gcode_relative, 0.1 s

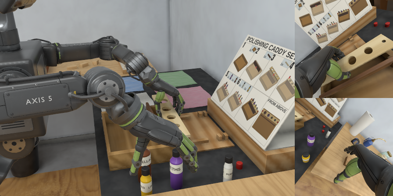R 371 -468 213, 0 0 -100, 100 0 0, 96, tips 15 -12 123, 21 106 124, 4 106 125, -13 107 122, -28 104 102. L 519 -4 99, 0 -6 -100, -100 5 0, 52, tips 15 -13 124, 21 -80 125, 4 -80 125, -13 -80 121, -27 -77 109. Base. Camera 244 -988 591, 18 91 -39, 98 -21 -5

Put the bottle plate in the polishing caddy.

T2 G91 G1 X0.0 Y-0.1 Z-0.7 A0.1 B0.1 C0.4 S38.0
